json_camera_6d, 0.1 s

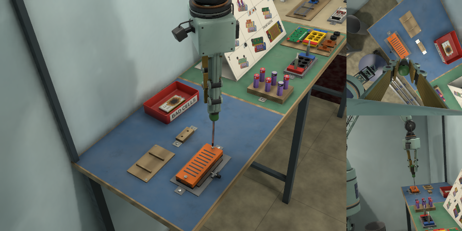R 99 -42 931, 8 77 64, -16 -62 77, 32. Base. Camera 771, -8 -77 -63
{"arm": {"position": [0.099, -0.042, 0.931], "rotation": [-0.984, 0.165, -0.073, -0.161, -0.621, 0.767], "gripper": 0.032}, "base": [0.000, 0.000, 0.000]}

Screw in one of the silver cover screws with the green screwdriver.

{"arm": {"position": [0.098, -0.043, 0.932], "rotation": [-0.865, 0.375, -0.335, -0.495, -0.519, 0.697], "gripper": 0.000}, "base": [0.000, 0.000, 0.000]}
